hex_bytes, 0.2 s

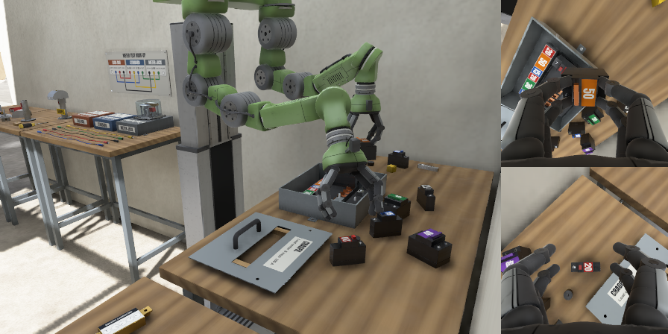R 208 348 712, 8 82 -56, -99 0 -13, 85, tips 19 -50 146, 18 51 146, -18 50 147, -18 -50 147. L 348 307 1132, 1 100 0, 100 -1 4, 34, tips 18 25 146, 18 -24 146, -18 -25 146, -18 25 146. Base. Camera 485, -1 32 95, 100 4 0

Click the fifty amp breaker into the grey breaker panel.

80080080080080080051980080080080080080080080080080080080076F6A88137F3804B5BD8A800800800800800800800800800800800800800800800
